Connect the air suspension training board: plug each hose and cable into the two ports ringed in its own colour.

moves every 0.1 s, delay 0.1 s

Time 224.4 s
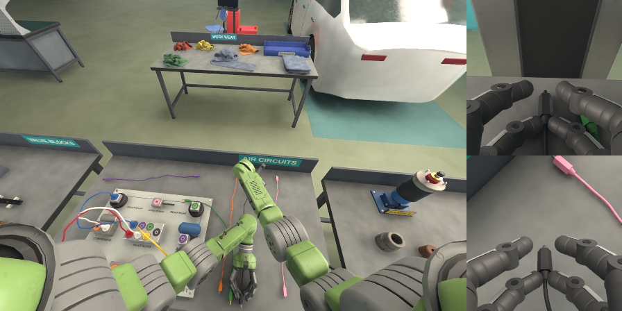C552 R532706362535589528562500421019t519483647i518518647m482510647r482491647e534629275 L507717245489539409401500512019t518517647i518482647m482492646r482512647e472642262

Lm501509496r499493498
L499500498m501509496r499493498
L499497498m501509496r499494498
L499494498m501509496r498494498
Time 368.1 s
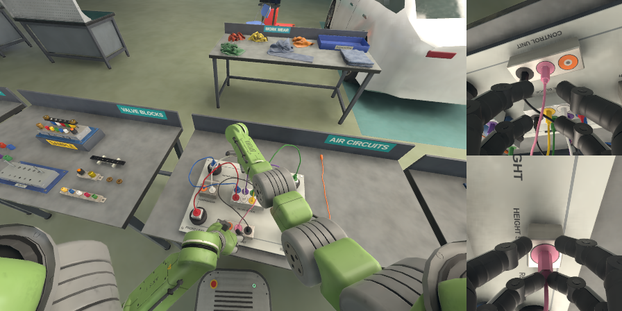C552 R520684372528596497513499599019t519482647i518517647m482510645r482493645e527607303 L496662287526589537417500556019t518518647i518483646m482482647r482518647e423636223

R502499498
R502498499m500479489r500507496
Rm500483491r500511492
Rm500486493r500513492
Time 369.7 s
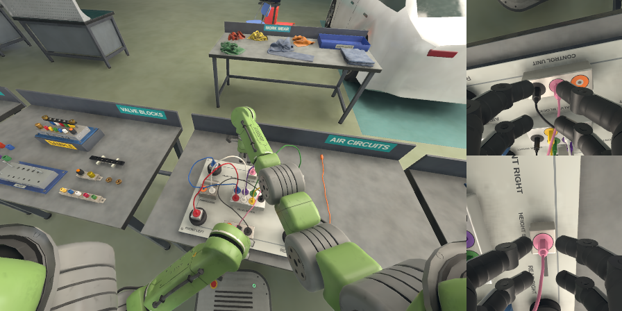C553 R517665374510599497529500596020t519482647i518518647m482518647r482482647e530601301 L503661278511597522410500543019t518518647i518483646m482482647r482518647e432633232

R508467512508520520500 L520508475486489505500
R512471514510521519500e524507489 L519511475486489504500
R516474515511521518500 L519513475486489504500
R518477515513521518500 L517512478488491503500
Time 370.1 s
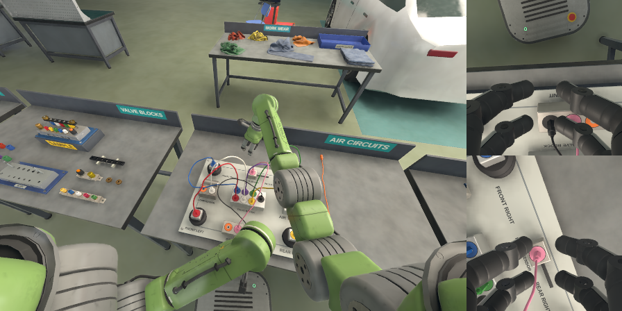C553 R519653380483598511556500583020t519482647i518518647m482518647r482482647e539600298 L511665268500600503404499528019t518518647i518483646m482482647r482518647e441626238

R520480515514521517500 L513510483491493501500
R520482515515519514500 L508506489494496500500
R519483514515518512500 L503504494497498500500
R515487511512514509500
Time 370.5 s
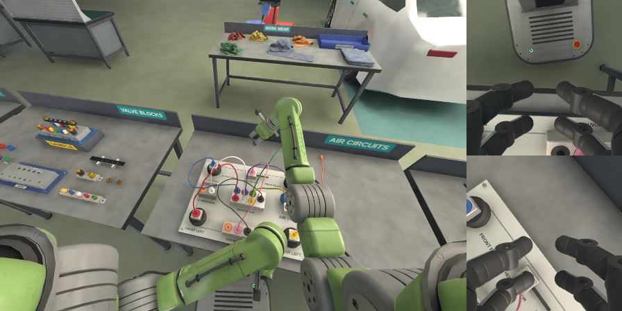C552 R527644388469587537577500564020t519482647i518518647m482518647r482482647e546606290 L515669261498600491402500519019t518518647i518483646m482482647r482518647e446624240

R510492507508510506500
R505495503505505503500
hold
hold
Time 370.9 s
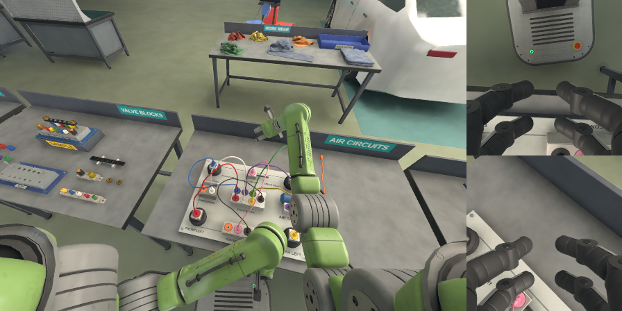C552 R531641391468580550584501554020t519482647i518518647m482518647r482482647e549611285 L515669261498600491402500519019t518518647i518483646m482482647r482518647e446624240

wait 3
R499500499 L499499498
R498501499
hold
hold
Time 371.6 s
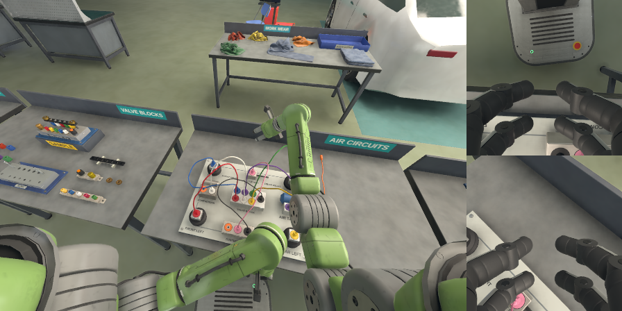C552 R531641391468580550584500554020t519482647i518518647m482518647r482482647e549611285 L515669261498600491402500519019t518518647i518483646m482482647r482518647e446624240

R500499499
hold
B501497500
B503490499
B505480498
B508470496
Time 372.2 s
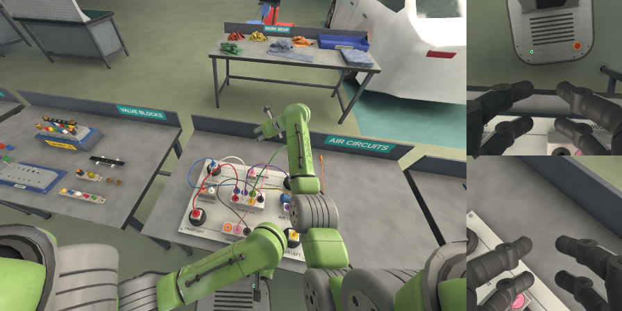C552 R531641391468580550584500554020t519482647i518518647m482518647r482482647e550611285 L516669261498600491402500519019t518518647i518483646m482482647r482518647e447624240

B511461495
B514453494
B515447494
B516442493
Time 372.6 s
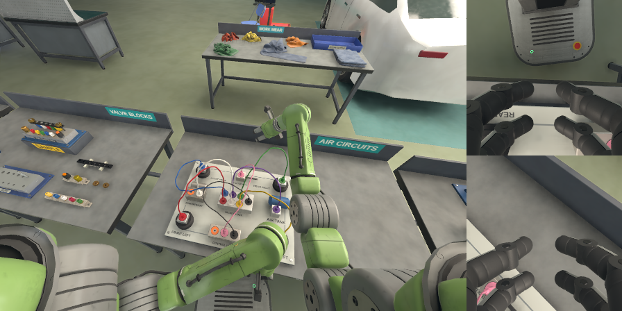C552 R531641391468580550584500554020t519482647i518518647m482518647r482482647e550611285 L516669261498600491402500519019t518518647i518483646m482482647r482518647e448624241

B517439493
B517437493
B517438493
L500500499 B517439493
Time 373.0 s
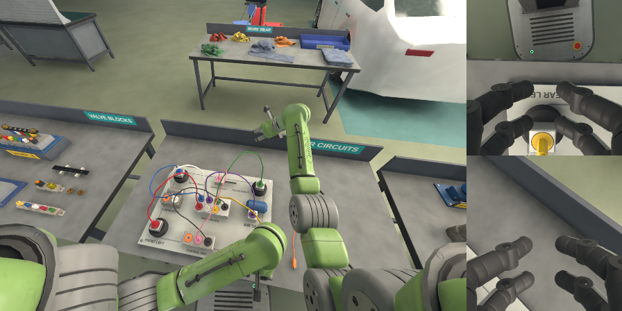C553 R531641391468580550584500554020t519482647i518518647m482518647r482482647e549611285 L515669261498600491402500519019t518518647i518483646m482482647r482518647e446624240

B516442493
B515447493
B513453494
B511461495
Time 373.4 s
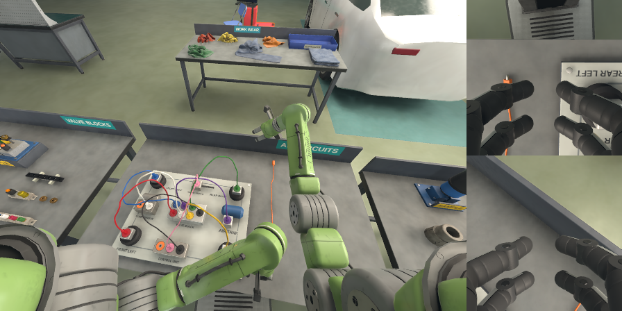C553 R530642391467580550584501554020t519482647i518518647m482518647r482482647e548611285 L515669261498600491402500519019t518518647i518483646m482482647r482518647e445624240

B509470497
B506480498
B503489499
hold
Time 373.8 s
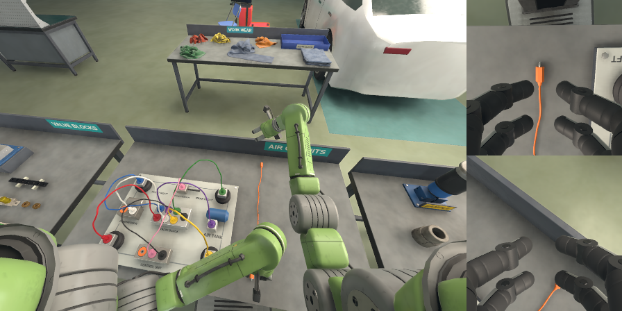C553 R530641391467580550584501554020t519482647i518518647m482518647r482482647e547611284 L514669261498600491402499519019t518518647i518483646m482482647r482518647e444624240

hold
hold
R501499499500501500500
R502500500
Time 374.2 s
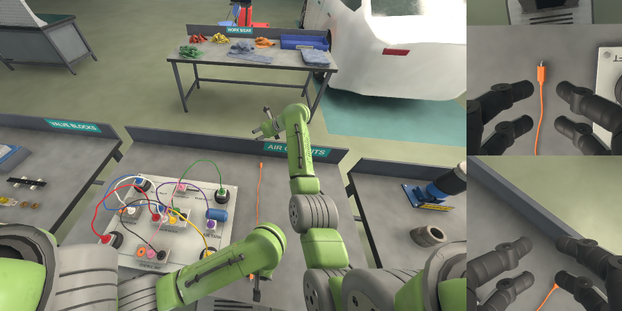C552 R531641391468580550584500554020t519482647i518518647m482518647r482482647e549611285 L515669261498600491402500519019t518518647i518483646m482482647r482518647e447624240

hold
hold
hold
hold
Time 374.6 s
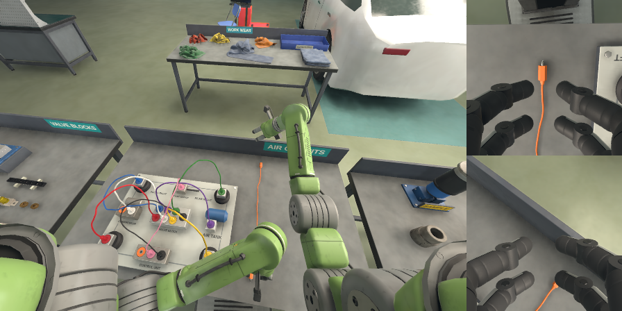C553 R531641391468580550585501553020t519482647i518518647m482518647r482482647e548611285 L515669261498600491402500519019t518518647i518483646m482482647r482518647e446624240

R501506497503503501500 L496503500498500500500
R504516495506506503500 L493506502495501501500
R506532493510509505500 L493508503493502501500
R508544492512511506500 L494508504493502501500
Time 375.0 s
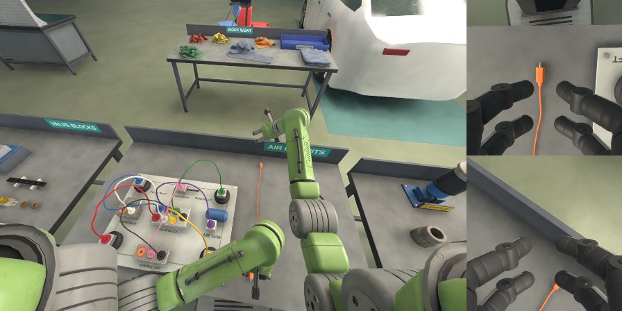C553 R532645390469578555587500550020t519482647i518518647m482518647r482482647e549615281 L514671261497599487402500519019t518518647i518483646m482482647r482518647e446624240

R509552493513511506500 L496506502495501501500
R509555494514510506500 L498503501
R508557495513510505500
R507557496512510504500
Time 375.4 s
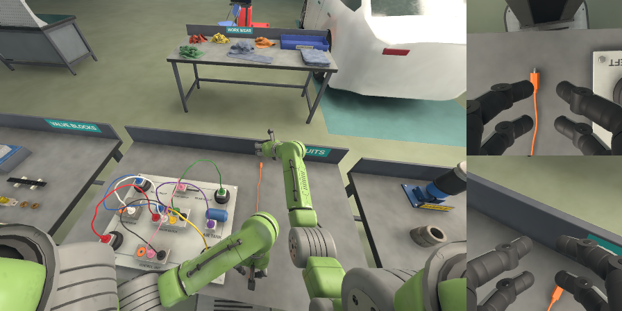C552 R535664389472564572593500536020t519482647i518518647m482518647r482482647e549629267 L512673263496598480402500521019t518518647i518483646m482482647r482518647e447624240

R506554496511508503500
R505549496509506502500
R503536497506505501500
R501523498504503501500
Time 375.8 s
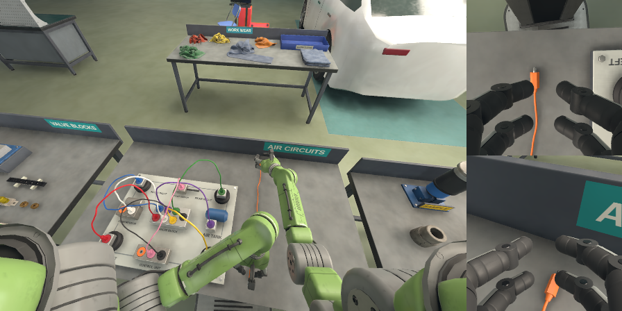C552 R538687388478551583597500525020t519482647i518518647m482518647r482482647e549638260 L512673263496598480402500521019t518518647i518483646m482482647r482518647e447624240

R500511499502501500500
hold
hold
R500499499
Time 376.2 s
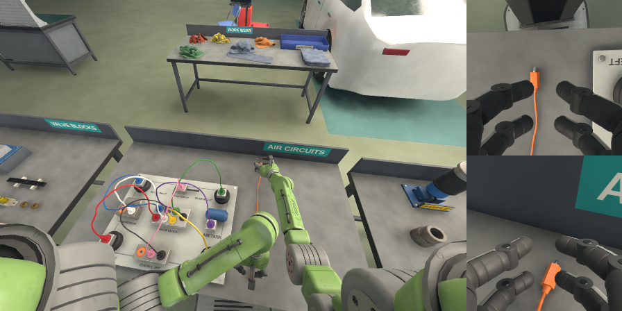C552 R538693388480548585597500523020t519482647i518518647m482518647r482482647e548640261 L512673263496598480402500521019t518518647i518483646m482482647r482518647e447624240

hold
hold
R500499500
R500498500
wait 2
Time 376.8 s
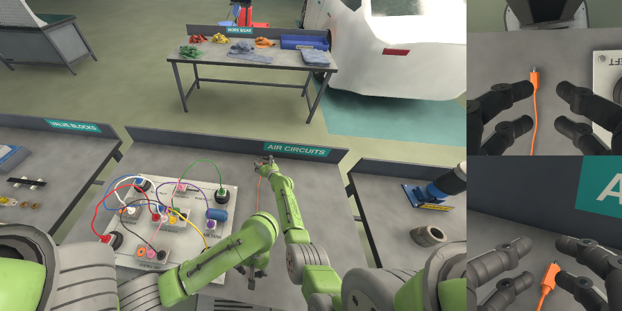C552 R539693388480548585597500523020t519482647i518518647m482518647r482482647e548640261 L512673263496598480402500521019t518518647i518483646m482482647r482518647e447624240

hold
R500501499500504500500
R500502499501508500500
R499502499501509500500
R498501498501509500500
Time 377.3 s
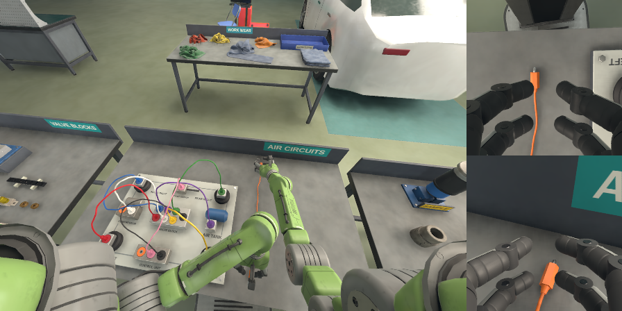C552 R539693388485548586598500517020t519482647i518518647m482518647r482482647e548639260 L512673263496598480402500521019t518518647i518483646m482482647r482518647e447624240

R499500498501509500500
R499501498502509500500
R498501499502509501500
R498501499501509500500e496506500
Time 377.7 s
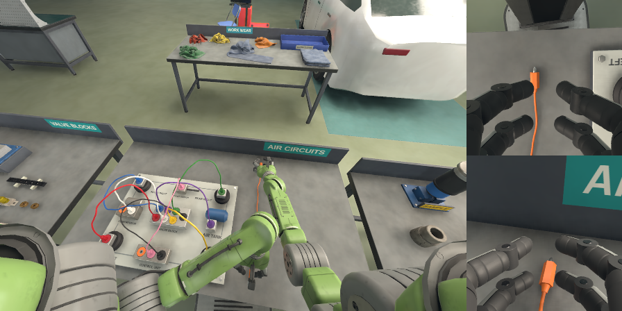C552 R539694388496547588600500505020t519482647i518518647m482518647r482482647e546636261 L512673263496598480402500521019t518518647i518483646m482482647r482518647e447624240

R499500500501509500500
R500501500502510500500
R501507499502510500500
R500511499502508500500
